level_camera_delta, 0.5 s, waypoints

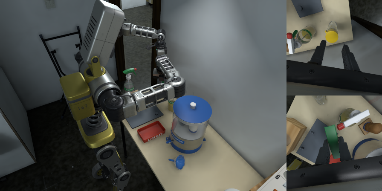R 122 880 1066, 11 98 18, 98 -7 -21, 20. L 108 827 1234, 1 100 0, -2 0 100, 38. Base. Camera 1151, -1 68 73, 100 1 0

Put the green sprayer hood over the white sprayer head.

R545490515497584518490 L500500500500500500500 B500500500
